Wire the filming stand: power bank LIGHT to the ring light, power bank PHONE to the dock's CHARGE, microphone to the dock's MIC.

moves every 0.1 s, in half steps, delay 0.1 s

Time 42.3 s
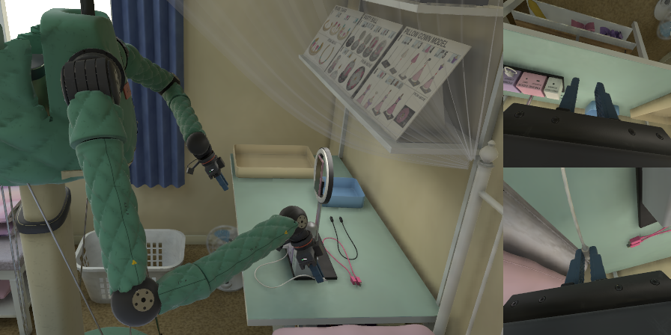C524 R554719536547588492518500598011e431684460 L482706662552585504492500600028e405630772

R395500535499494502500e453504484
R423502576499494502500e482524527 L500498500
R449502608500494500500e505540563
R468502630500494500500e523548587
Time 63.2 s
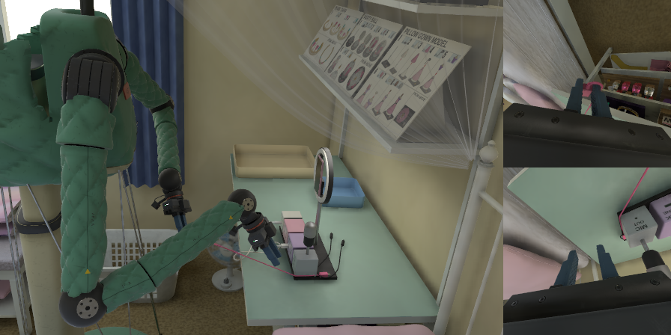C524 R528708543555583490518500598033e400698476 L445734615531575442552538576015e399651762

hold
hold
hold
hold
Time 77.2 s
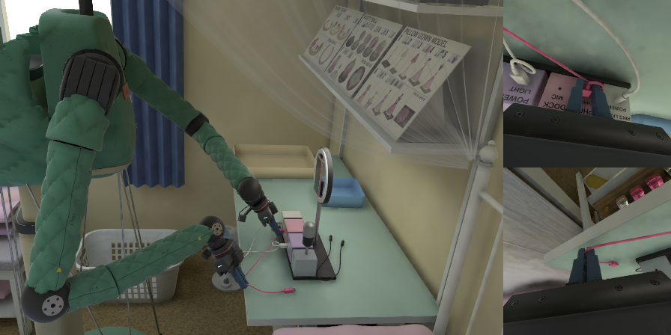C524 R504737546553582480535500594003e377698478 L535733623556583505491500600015e443662728

hold
hold
hold
L498496499
hold
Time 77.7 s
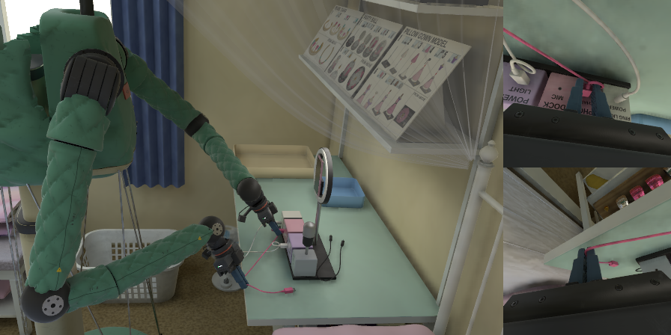C524 R504737546553582480535500594003e377697477 L535733623556583505491500600015e443662728

hold
hold
hold
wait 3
R498498499500500500527 L497496501500500500510
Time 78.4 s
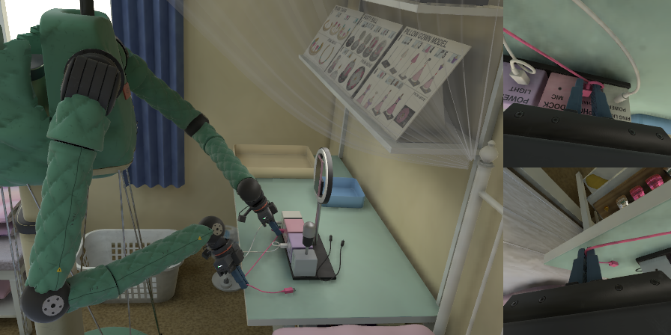C524 R504737546553582480535500594003e377697477 L535733623556583505491500600015e443662728

hold
hold
hold
R499496502
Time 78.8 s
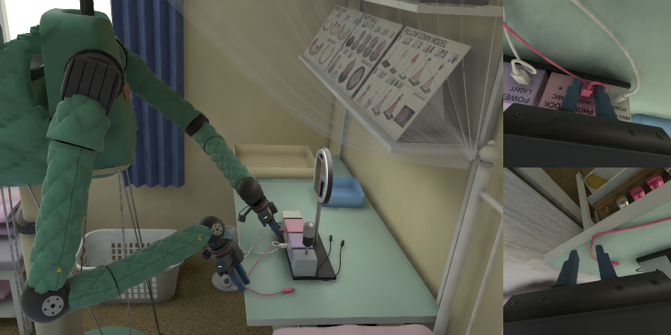C524 R504737546553582480535500594030e377697477 L535732623556583505491500600025e443662728

R499484502500498500500 L491488500501502498500
R499470502500494500500 L485474500501506498500
R514456504500484500500 L476458511500514500500
R535450504500474500500 L470450528500522500500
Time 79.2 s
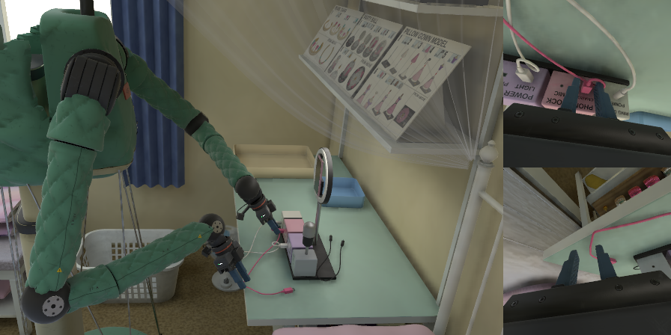C524 R505732547554582483530500595030e379697475 L532728624556583503495500600025e442660731

R568458503500464500500e592480444 L476456566500534500503e473432588
R596474505499454502503 L486470598500546500500e458408611
R611484507499448502500 L496478620500552500500e452394615
R617486507501446503500 L497480627498554499500e451386607
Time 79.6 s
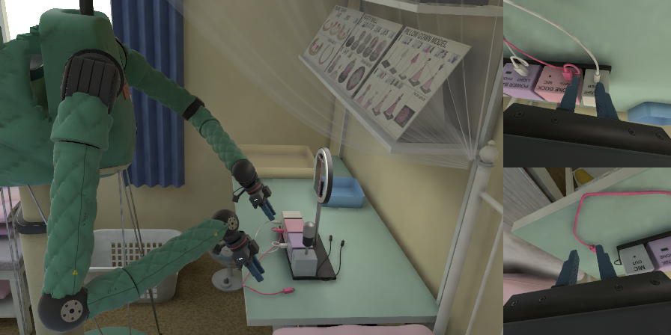C524 R523726548556583499501501600030e400691463 L529722641555582487524499597028e434644752

R593488506502456501500 L519484606497552501500
R574486501502466501500 L552486586499554502500
R539492502502478501500 L582490553500552500500
R515496500 L593492527500544500500
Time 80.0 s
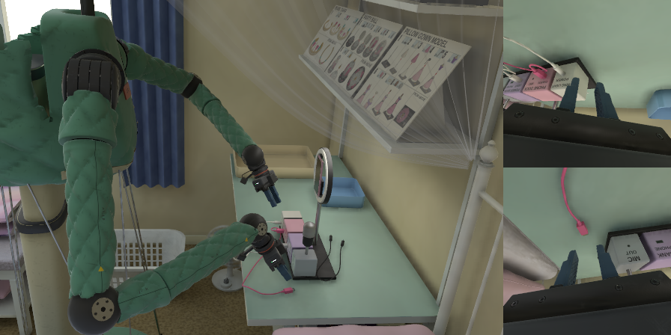C524 R538725548554583513476500597033e416684455 L539720659546582467558500581028e435623762

L596494511500540500500e599430462
L593492506500540500500
L589494506500538500500
L588496503500536500500e557528444
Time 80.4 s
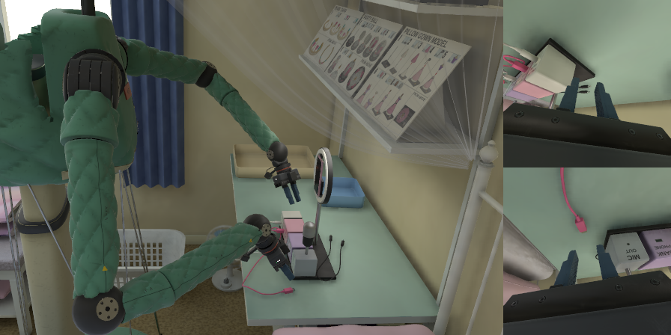C524 R539725549554583514475500597033e417684455 L558719661535582456578500562028e452612755

L595494502500540500500e536578437
L595498502500542500500e536598422
L596498494500546500500
L593498477501548498500
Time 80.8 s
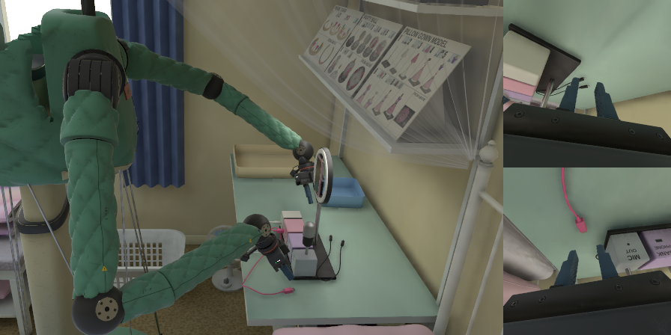C524 R539725549554583514475500597033e416684455 L578719662521582447593501537028e461625741

L579496445499552497500
L556498417501554498500
L534500392501554498500e591514352
L514504386503552499500e580508351
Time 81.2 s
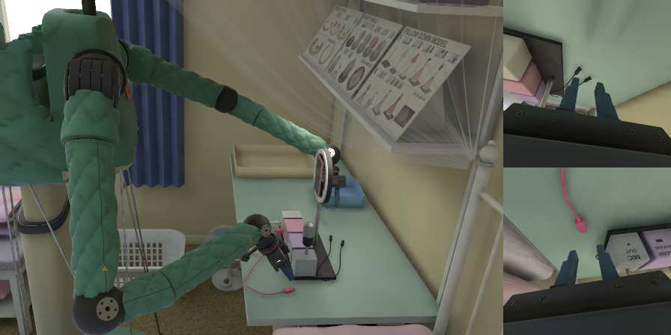C524 R539725549554583514475500597033e416684455 L592719647500582442600500500028e477630717

L493516412503542499500e554516380
L475530448500532500500e529524414
R497496503 L475526483500518500500
L488508497
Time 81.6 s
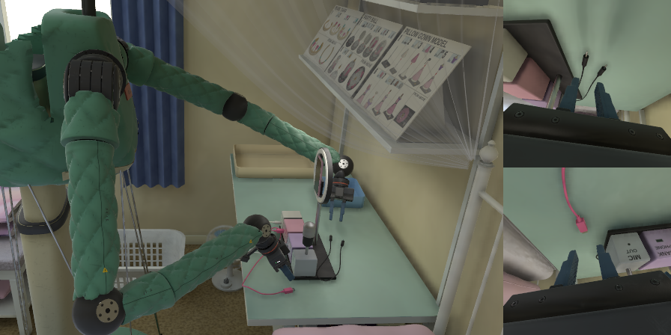C524 R539725549554583514475500597033e416684455 L589725634487582444597500477028e483633703

hold
hold
hold
hold
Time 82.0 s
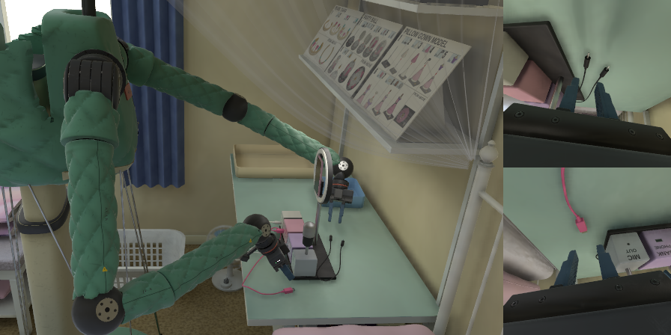C524 R539725548554583514475500597033e416684454 L589725633487582444597500476028e484633702

L494516499500498500500
R497502501 L491538500500496500500
R496528500498494499500 L489552500500496500500
R494554498498490499500 L491546500
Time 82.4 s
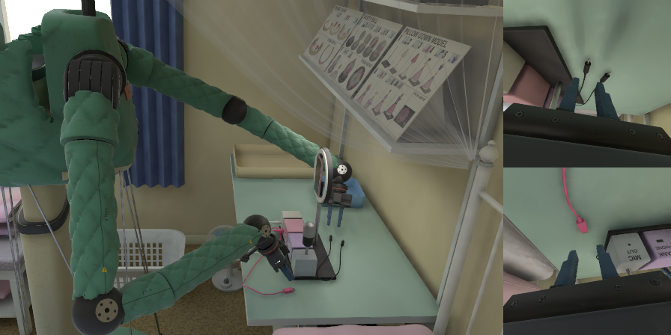C524 R539727548554583514474500597033e416684454 L588731633487582444598500478028e483637700

R497566497500490500500 L492544499500498500500
R501560498500494500500 L495536496
R502540501500496500500 L496524494501498498500
R501518503 L496512498
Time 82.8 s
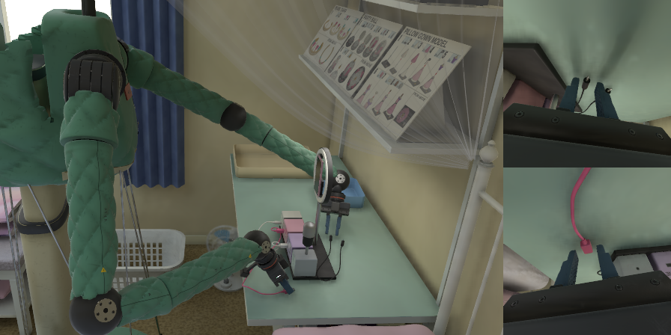C524 R539740548553583517469500595033e415685455 L588740632488582444598500479028e482641695

R499502502
L495498502
hold
R499498502501500498468 L497496501500500500472
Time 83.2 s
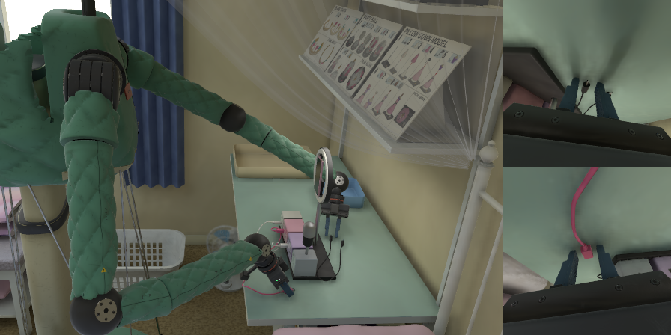C524 R539740548553583517469500595033e415685455 L587740632489582444598500480028e482641695

L497496501
R497498501500500500500
hold
hold
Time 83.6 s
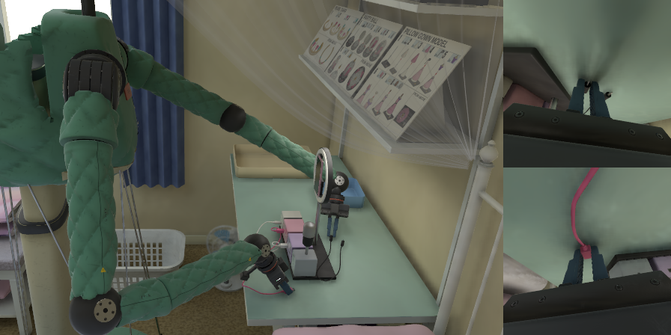C524 R539740548553583518468500595015e415685455 L588740632488582444598500479011e482641694

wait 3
R497482501500502500500 L496484505e509492484
R497466503500504500500 L495468511e508484501
R495450517500508500500 L495450526498498499500e503478523
R488448538498510499500 L492444543498494499500
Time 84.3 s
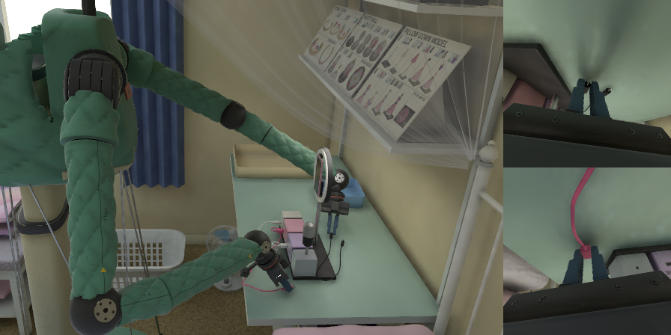C524 R539735549553583516471500596015e415685456 L587735634489582444598500480011e482638700

R480454572498512499500 L492446569500486500500
R471466597500512500500 L490450587500478500500
R469472611500514500500 L488458602497474501500e465484576
R471474612500514500500 L486462603497474501500e464482574
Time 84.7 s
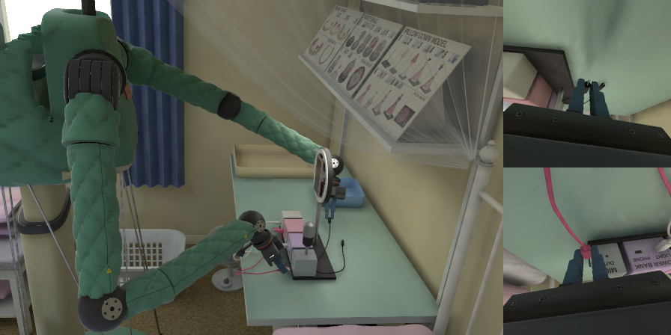C524 R534728566554583511480500598015e415694471 L586726651497582443600500494011e475633718

R473480606500514500500 L483464604500476500500e463482569
R480486592501514498500 L480466602500478500500e459486565
R497502566499512497500 L475470603500482500500e457488560
R513520541500510500500 L470474605500486500500e456490555
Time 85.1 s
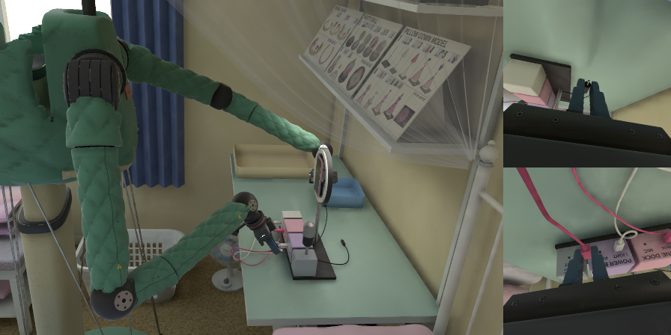C524 R530725584556583507488500599015e416701486 L583720669505582443600500508011e467629732

R522526514500506500500 L465478600500488500500e456492551
R521522502 L464480602500488500500e455492548
R512512498500502500500 L462482601500488500500e457492544
R503504497 L462480601500490500500e458490541
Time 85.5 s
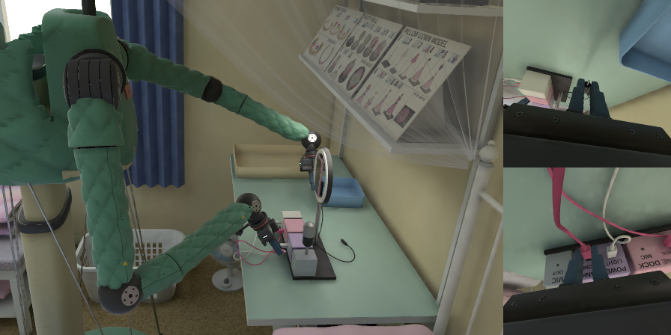C524 R535730587556583504492500600015e418704494 L575716694511582444598499518011e453625749

L461480599500490500500e460492537
L463480600500490500500e459492534
L463482600500490500500e460492531
L462482601500490500500e461492529
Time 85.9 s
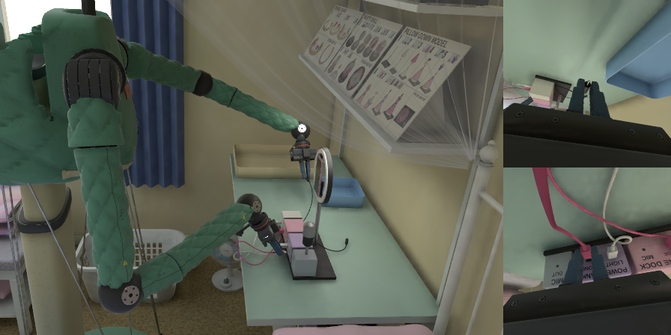C524 R535731588556583504493500600015e418704494 L568713715515582445597499525011e441621759

L461484601500490500500e462492527
L457484604500490500500e462492527
L456484601500490500500e463490525
L457484599500490500500
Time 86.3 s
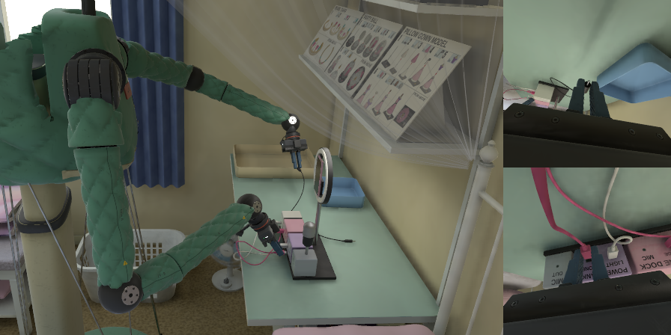C524 R535731587556583504493500600015e418704494 L559710736519582446595499532011e430618767

L458486597500492500500
L455486598500492500500
L455486598500492500500e472494514
L456484601500490500500e477488514
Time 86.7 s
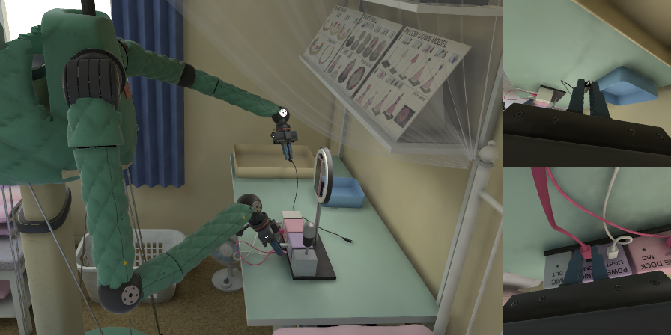C524 R535731587556583504493500600015e418704494 L551708757522582447593500538011e421616772

L458484602500492500500
L459486595500492500500
L463488580500492500500
L473490558502494501500
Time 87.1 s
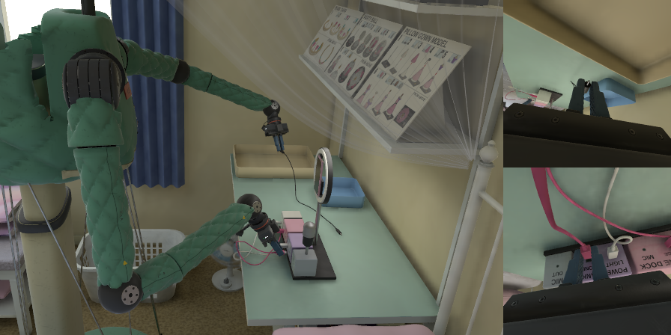C524 R535731587556583504493500600015e418704494 L543706776525581448590500543011e414614775

L485492530
L494494508
hold
hold
